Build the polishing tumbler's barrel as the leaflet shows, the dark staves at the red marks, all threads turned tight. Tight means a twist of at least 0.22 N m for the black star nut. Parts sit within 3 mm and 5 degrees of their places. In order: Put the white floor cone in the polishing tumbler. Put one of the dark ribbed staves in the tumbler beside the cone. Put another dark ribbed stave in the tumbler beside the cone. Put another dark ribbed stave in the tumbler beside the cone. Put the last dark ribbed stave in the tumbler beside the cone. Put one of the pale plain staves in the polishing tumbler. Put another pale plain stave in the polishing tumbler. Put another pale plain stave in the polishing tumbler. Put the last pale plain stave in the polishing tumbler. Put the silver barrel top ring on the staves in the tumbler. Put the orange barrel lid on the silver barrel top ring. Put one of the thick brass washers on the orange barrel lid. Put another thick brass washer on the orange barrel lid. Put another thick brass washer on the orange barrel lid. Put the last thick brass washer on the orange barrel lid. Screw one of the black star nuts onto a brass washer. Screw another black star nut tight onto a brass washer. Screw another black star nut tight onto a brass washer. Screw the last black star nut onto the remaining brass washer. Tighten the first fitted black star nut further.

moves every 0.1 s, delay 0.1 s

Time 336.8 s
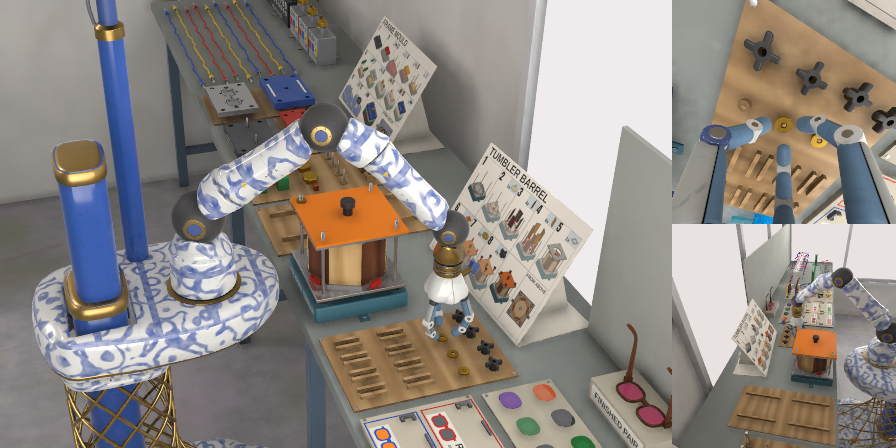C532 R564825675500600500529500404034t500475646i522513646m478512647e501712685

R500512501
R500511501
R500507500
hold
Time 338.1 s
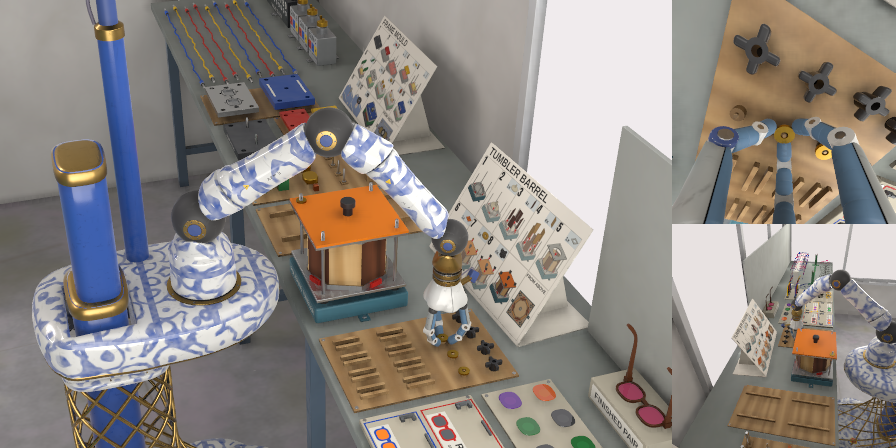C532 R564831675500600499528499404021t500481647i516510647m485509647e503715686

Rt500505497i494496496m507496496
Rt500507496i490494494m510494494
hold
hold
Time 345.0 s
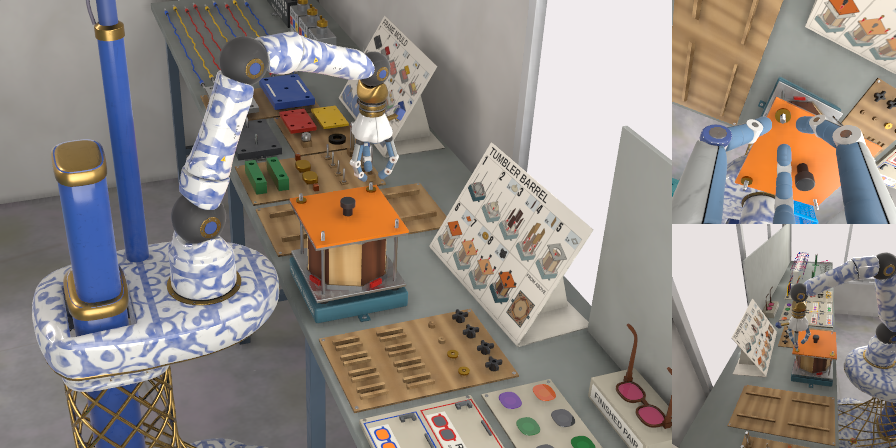C532 R524770751500600499528499404033t500475646i521512647m479513647e460687706

R518481461
R523501452
R524515449
R524522448
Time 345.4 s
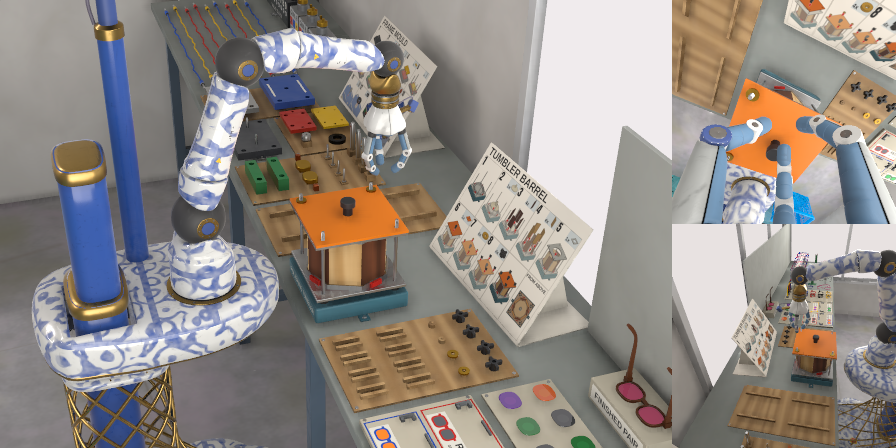C532 R532762735500600500528500404033t500475646i521512647m479513647e460686701

R524524447500499500500
R524524447e518506488
R524524447
R524524448
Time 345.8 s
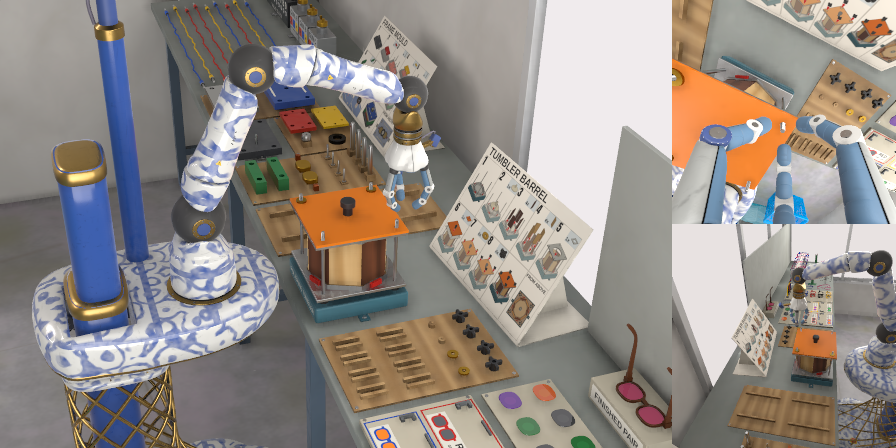C532 R544772712499600500529500404033t500475646i521512647m479513647e467688697

R524524449
R524524449
R523525449
R522528451
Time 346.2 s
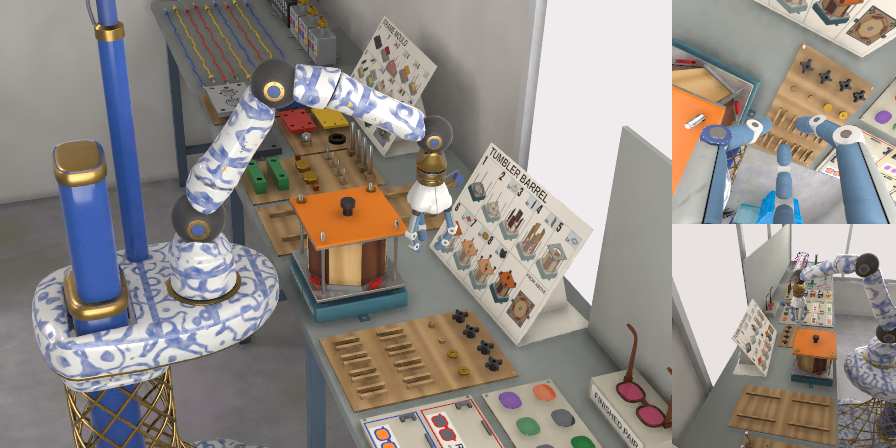C532 R555783689499600500529501404033t500475646i521512647m479513647e479694692

R521535454
R519542460
R515549468
R512553476
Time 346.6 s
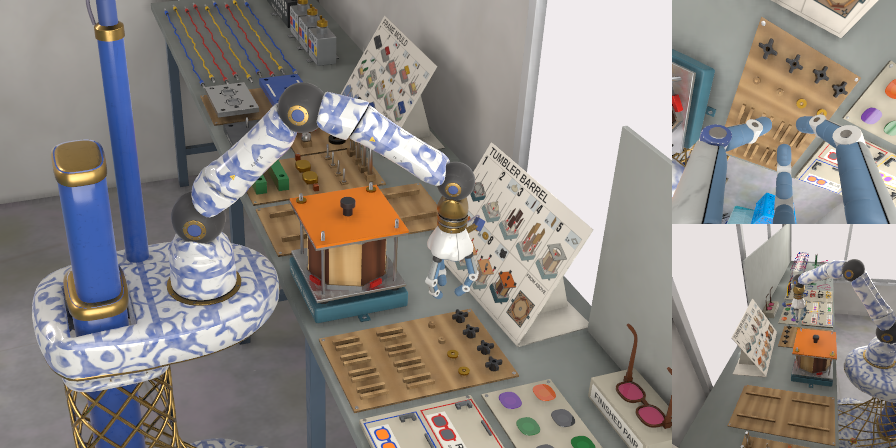C532 R565798669499600500529501404033t500475646i521512647m479513647e492704684

R507551486
R504544494
R501530498
R500518500
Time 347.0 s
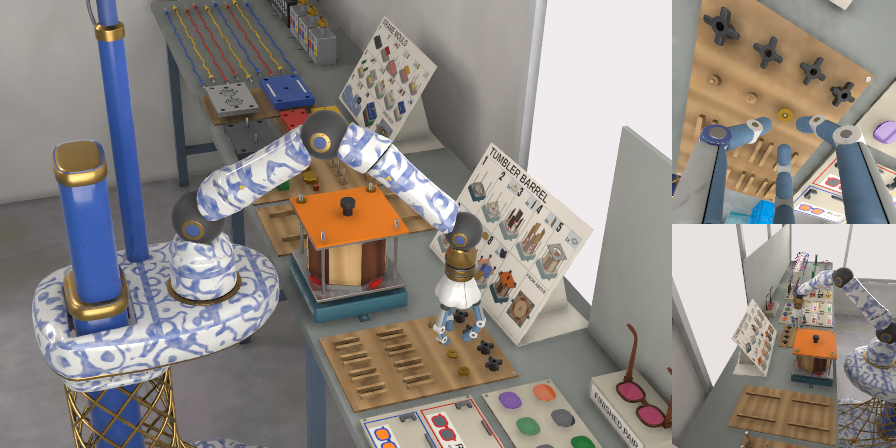C532 R569820662499600500529500404033t500475646i521512647m479513647e502715680

R500509501
hold
hold
hold
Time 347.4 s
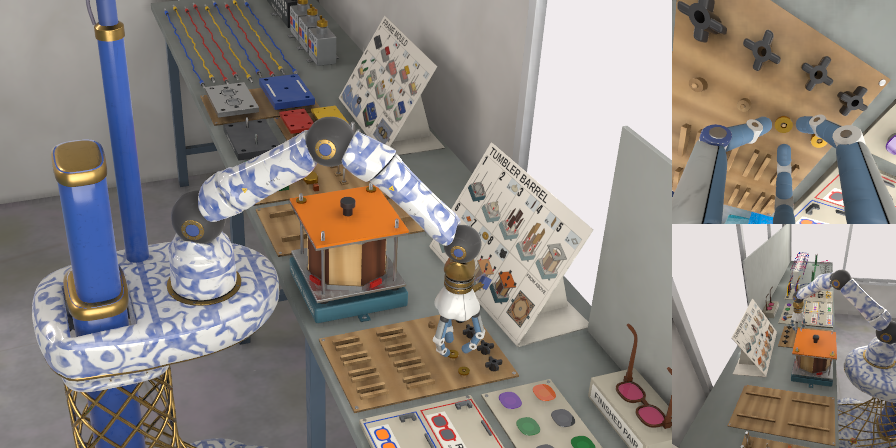C532 R569825662500600500529500404033t500475646i521512647m479513647e504717680

R500500500
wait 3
R500505500500499500500
R500510500
R500512500
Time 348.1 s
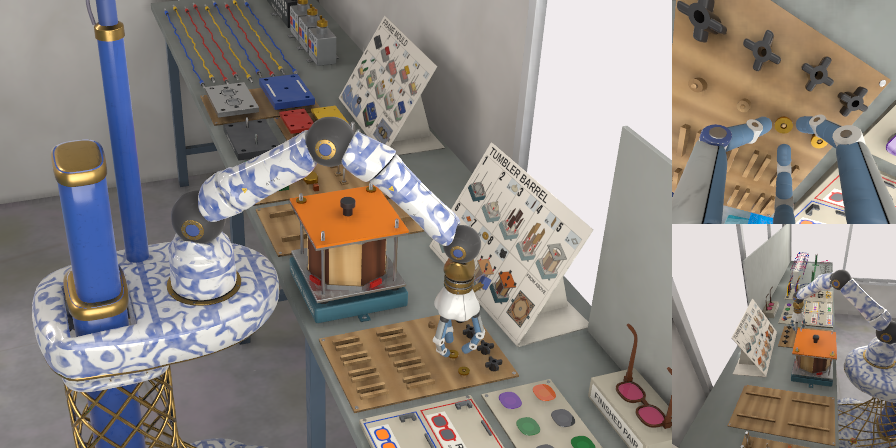C532 R569826662500600500529500404033t500475646i521512647m479513647e504718680

R499511500
R499506500
hold
R500500501
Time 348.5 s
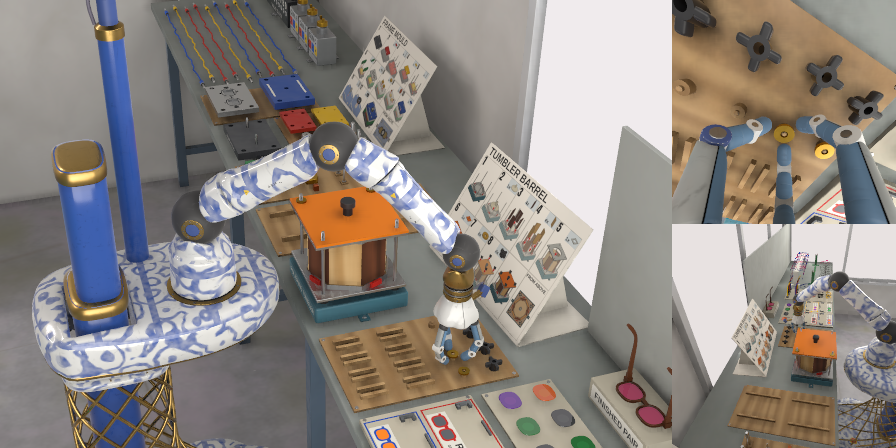C532 R569830662500600500529500404033t500475646i521512647m479513647e506720680

Rt500504501i495497500m505497500
hold
R500500500t500504500m505497500
Rt500506500i495497500m505497500
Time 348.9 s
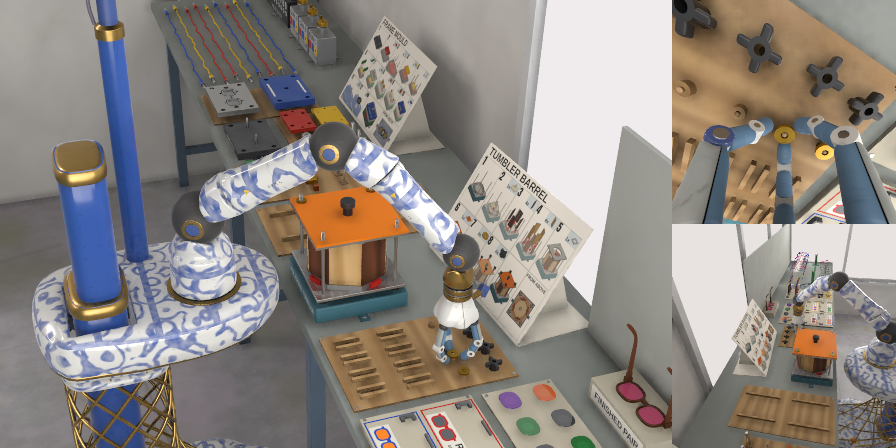C532 R569831662500600500529500404027t500478647i518510647m482511647e506720680

Rt500506500i495497500m505497500
Rt500505500i495497500m503498500
Rt500502498i496498497m505497497
Rt500505496i491495494m510494494
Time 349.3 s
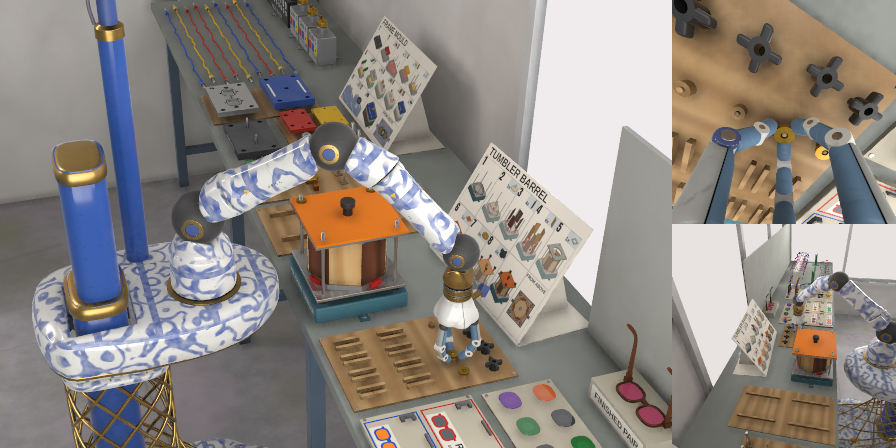C532 R569830662500600500529500404020t500482648i516509648m484509648e506720680

Rt500508495i489494493m512493492
Rm511494494
Rt500508497
hold
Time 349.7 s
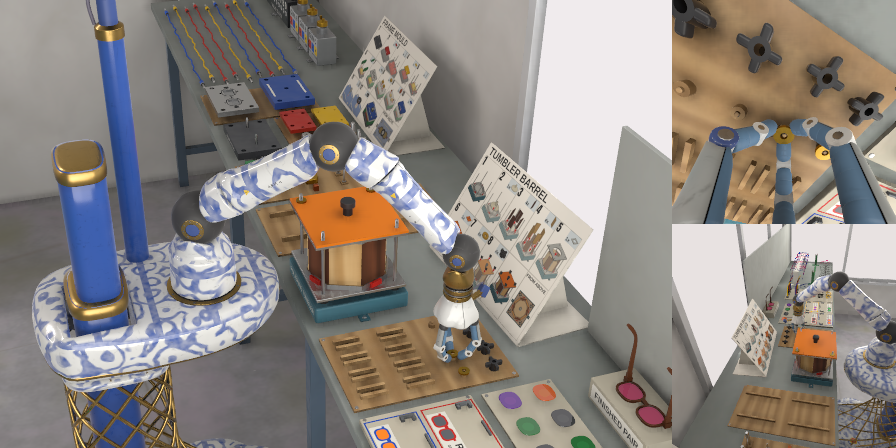C532 R569831662500600500529500404018t500482646i515508646m485508646e506720680

hold
R500497500
R500494500
R500488500
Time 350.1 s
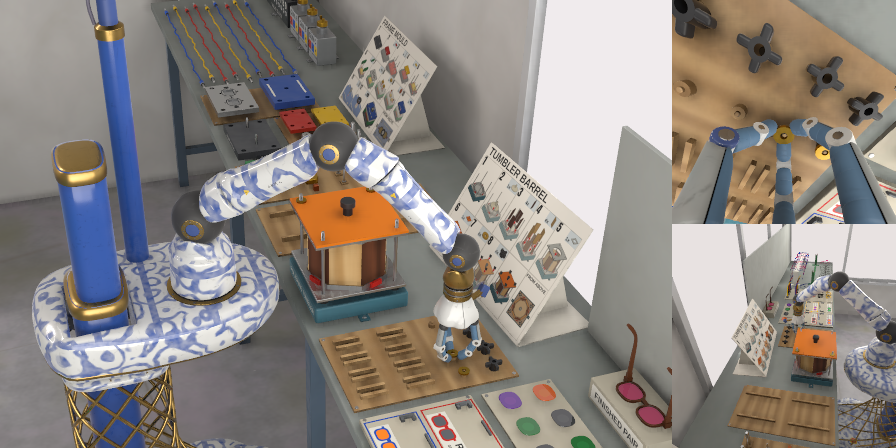C532 R569830662500600500529500404018t500482646i515508646m485508646e505720680

R498481501
R492470504
R485460508
R472457515
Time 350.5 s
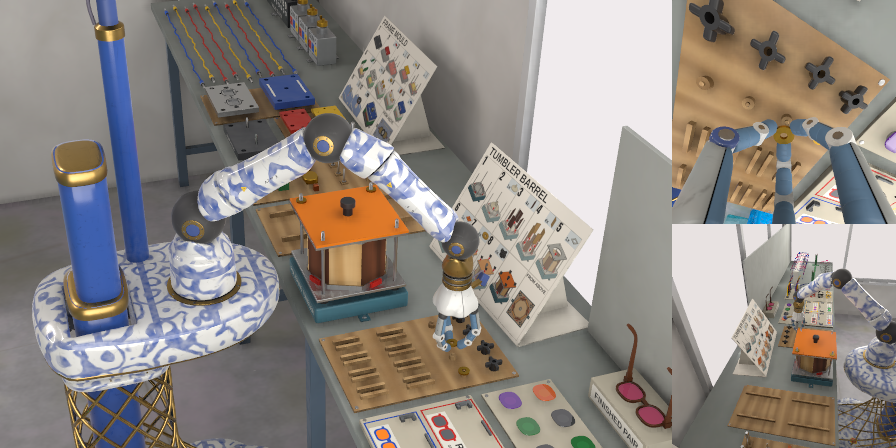C532 R567822663500600500529500404018t500482646i515508646m485508646e502714681

R461461521
R455464525i490496496
R453466526
R452466526
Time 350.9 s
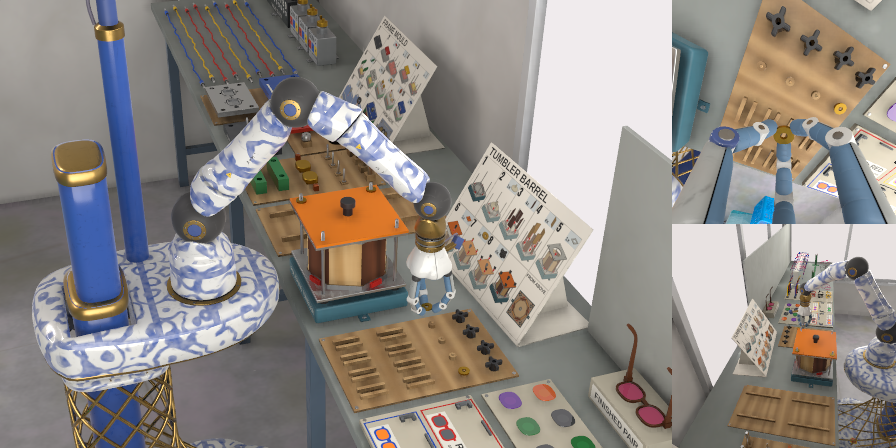C532 R551804671501600500530499404018t500482646i515508646m485508646e484697686

R452466526
R452467526i489495495
R453467526
R453467526
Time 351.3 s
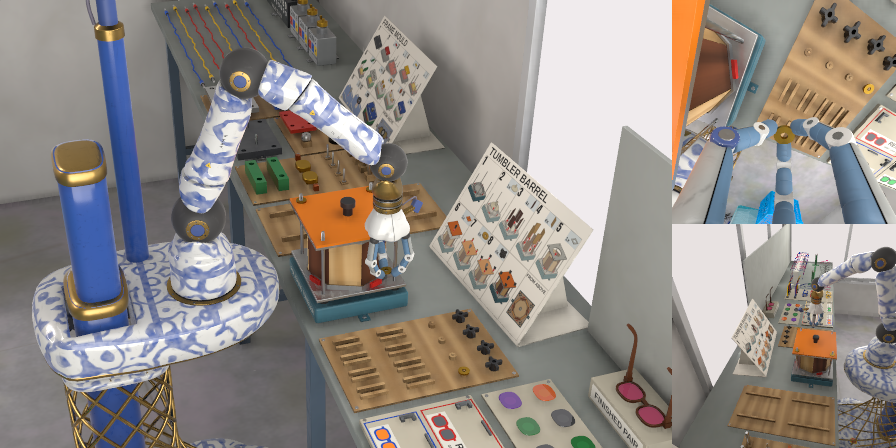C532 R530789682501600500529499404018t500483646i515508647m486508646e460685689

R453467526
R455470525
R460474522
R469487517e467502498
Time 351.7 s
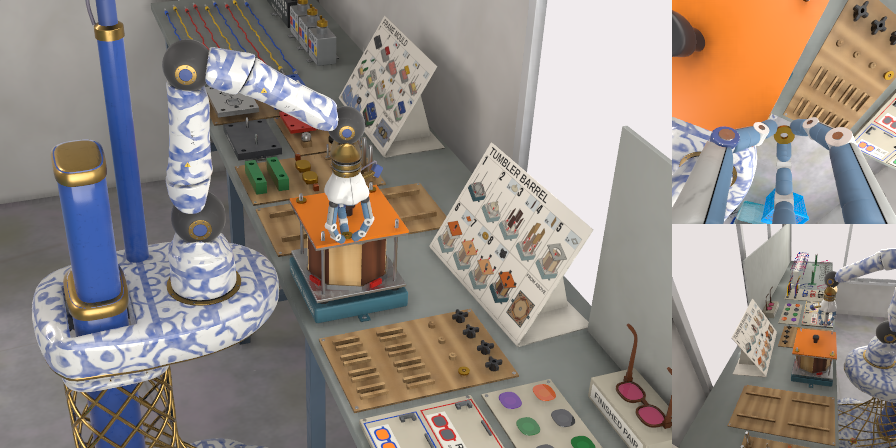C532 R509775692501600500529499404018t500483646i515508647m486508646e434682686

R478502513
R489510508
R496512502
R500508500
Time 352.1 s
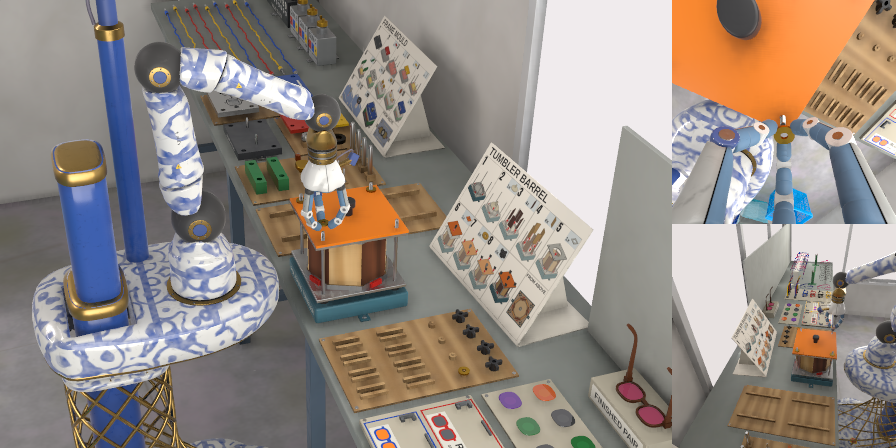C532 R499774698501600500529499404018t500483646i515508647m486508646e424682685

R501503500
R500501500
hold
hold
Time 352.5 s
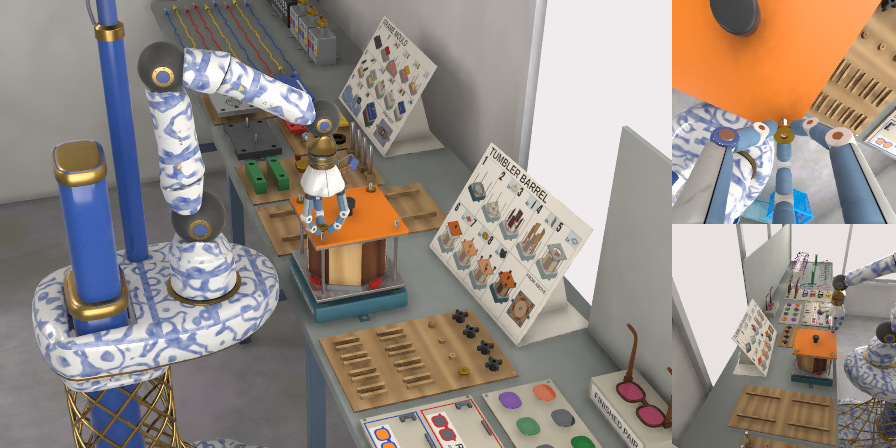C532 R499777698500600500529500404018t500483646i515508647m486508646e425682685

R500503500
R500506501
R501506501
R501506500
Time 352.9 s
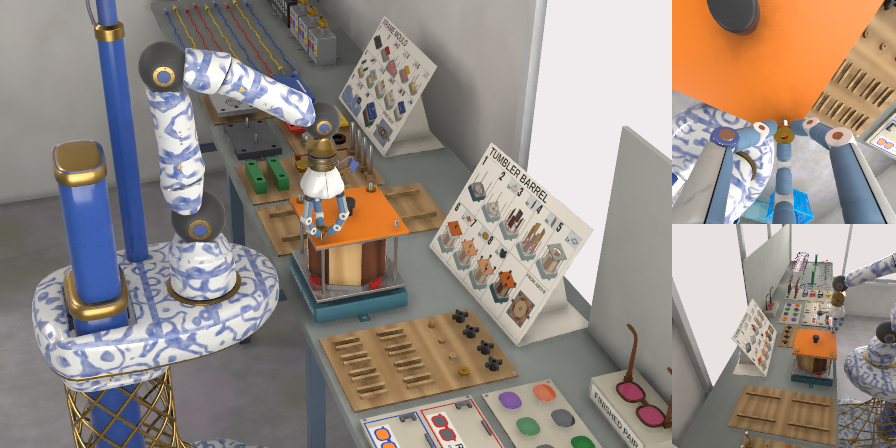C532 R499778698500600500529500404018t500483646i515508647m486508646e426682686

R500507500
R500507500
R500505500
Ri488496494m510495495
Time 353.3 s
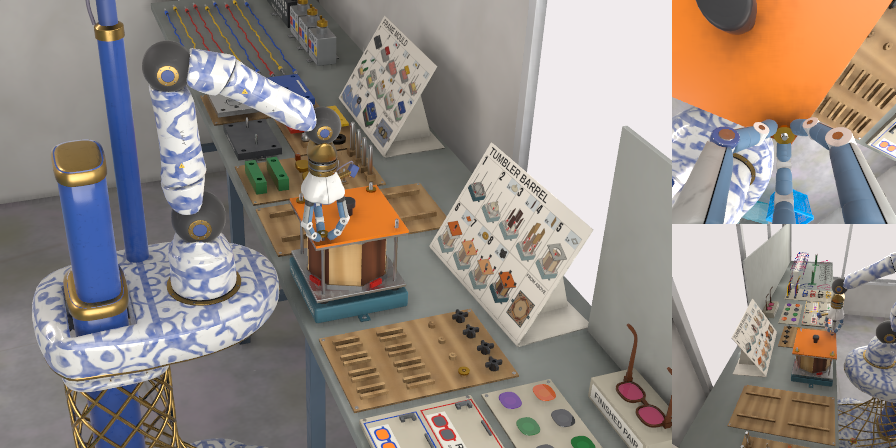C532 R499781698500600500529500404018t500483646i515508647m486508646e427682686

hold
R500500500
hold
hold
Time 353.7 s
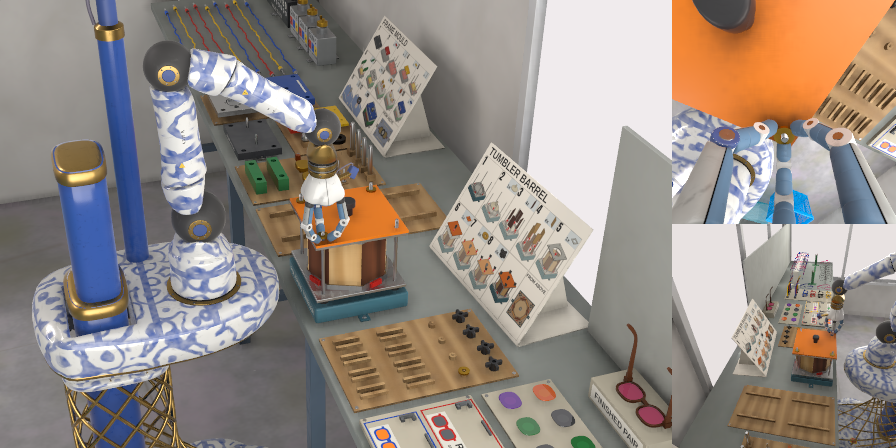C532 R499782698500600500529500404018t500483646i514509646m485509647e428682686

Rt500505497i492496496m509496496
Rt500502499i497499499m503499499
Rt500499500i501500500m499500500
Rt500499500i501501500m499501500
Rt500498500i501501500m498501500
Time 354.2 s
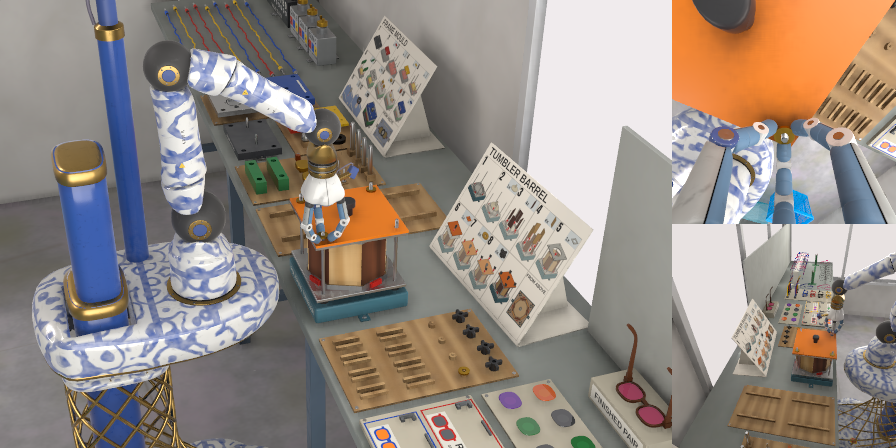C532 R499782698500600500529500404020t500482646i515509647m484509647e428682686

Rt500498500i501501500m498501500
Rt500495500i505503500m494503500
Rt500495500i506503500m494504500
Rm496503500
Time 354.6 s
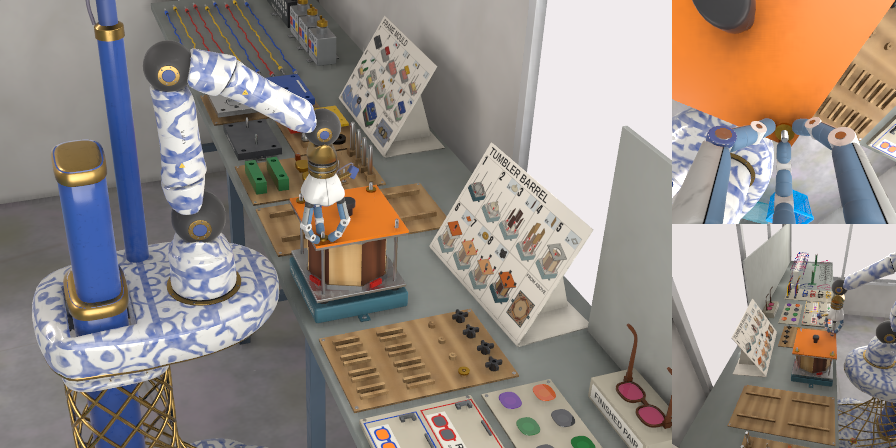C532 R499782698500600500529500404025t500479646i517511647m482510647e428682686

Ri502501500m499501500
hold
hold
R500493500
R500486499
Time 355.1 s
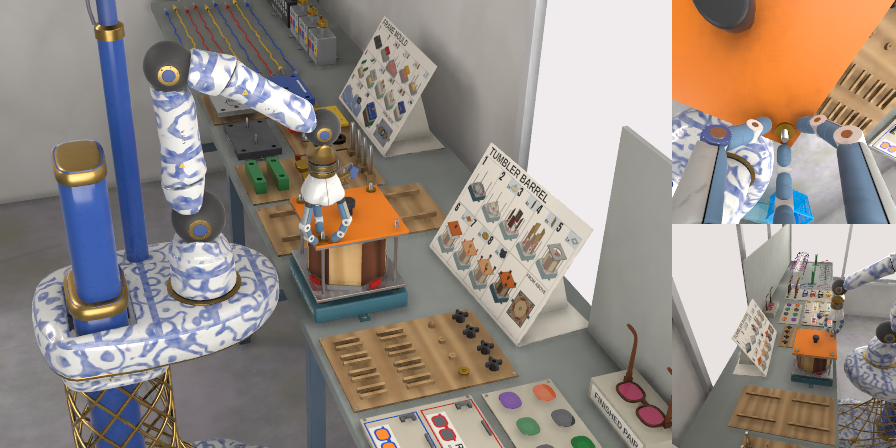C532 R499782698500600500529500404034t500475646i521513646m478513647e428682686

R502478498
R507475495
R516487489
R526505482
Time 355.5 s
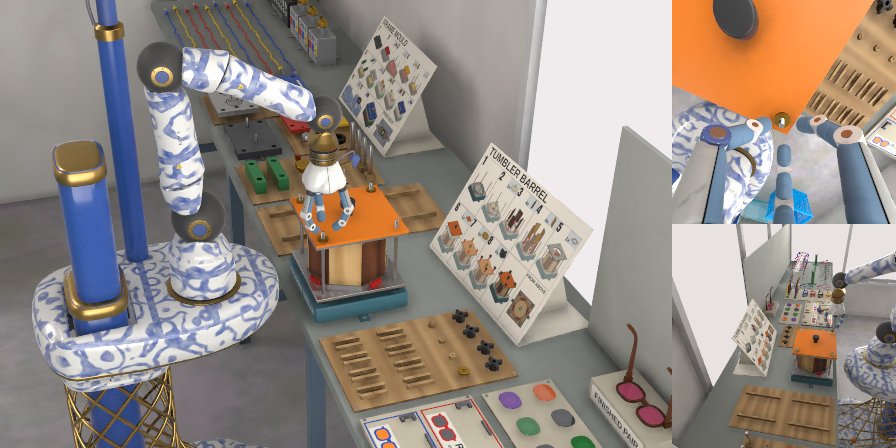C532 R500773697500600500529500404034t500475646i521513646m478513647e425682685

R536518475
R542526470
R545530468
R546530468
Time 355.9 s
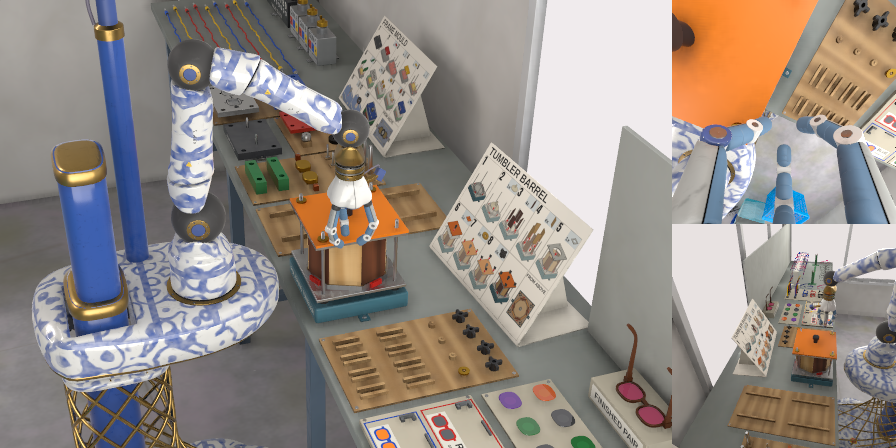C532 R515779687499600500529501404034t500475646i521513646m478513646e442682688

R546530467
R546530467
R546531467500499498500
R546531467
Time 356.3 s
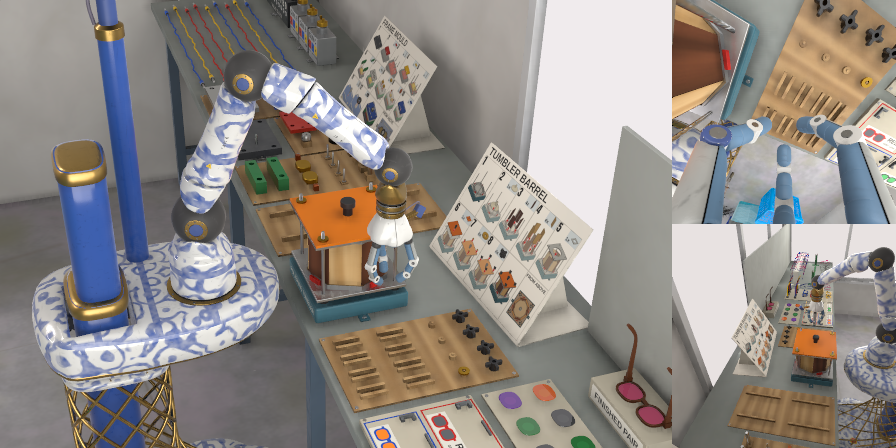C532 R536792674499600500529501404034t500475646i521513646m478513646e468688687

R546531467
R546531468
R546530468
R544531469
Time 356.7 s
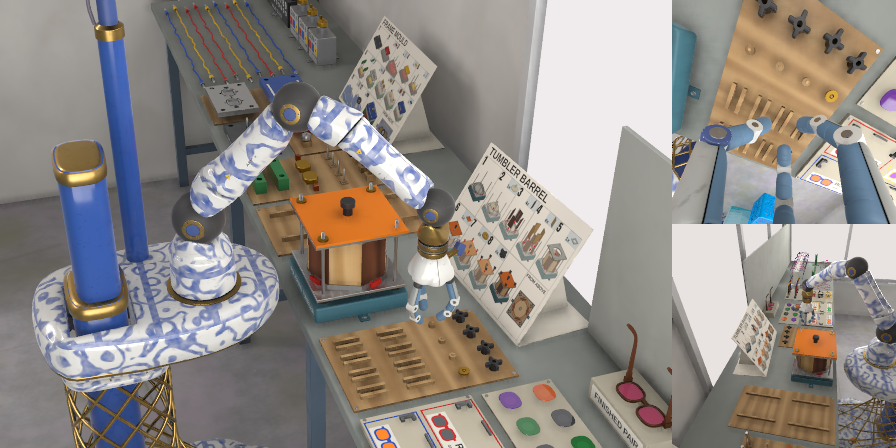C532 R557806660499600501530501405034t500475646i521513646m478513646e491702681

R535533475
R524534483
R513527492
R505518498
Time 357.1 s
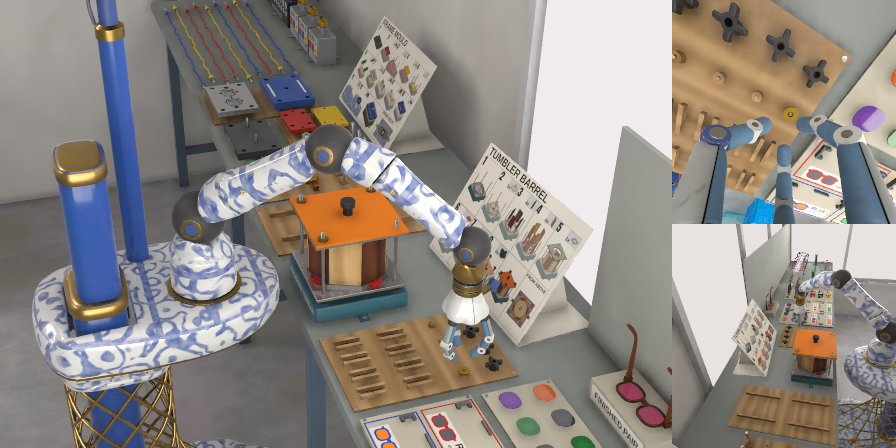C532 R572820649499600501530501405034t500475646i521513646m478513646e505720674

R501509500
hold
hold
hold
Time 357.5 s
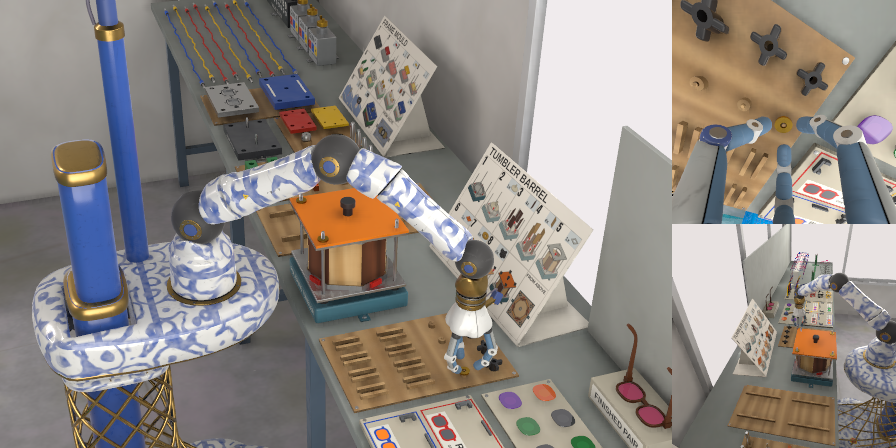C532 R574825648500600500530500405034t500475646i521513646m478513646e507723673

hold
R500506501
R499511501499499501500
R499512500
R500510500
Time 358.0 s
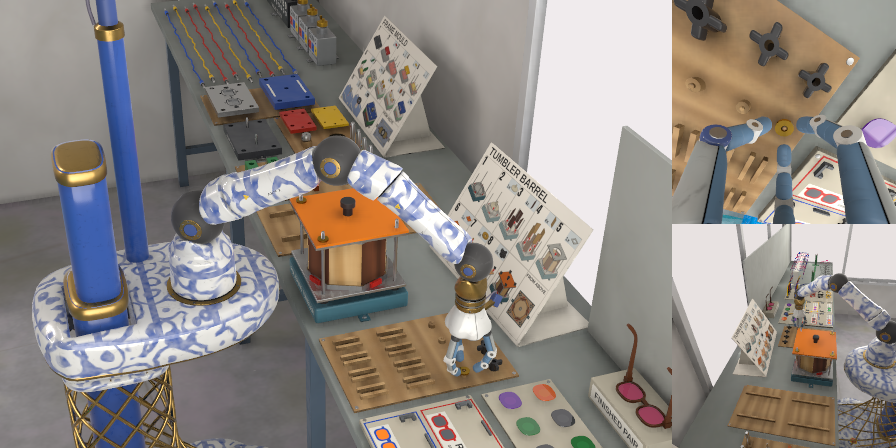C532 R573828649500600499531500405034t500475646i521513646m478513646e508725674

R500506500
R500502500
hold
Rt500504500i496497500m504498500
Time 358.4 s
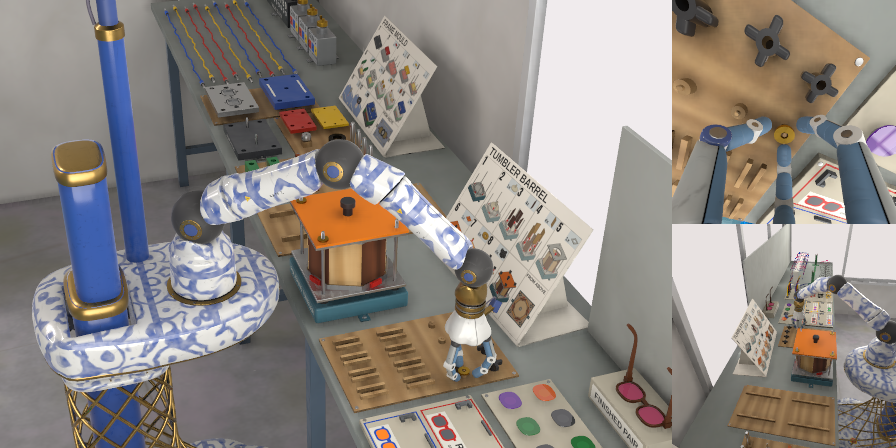C532 R573831649499600499531500405034t500475646i521513646m478513646e509726673

R500500500
Rt500504500i496497500m504497500
Rt500504500i496497500m504497500
R500500500t500504500i496498500m504497500
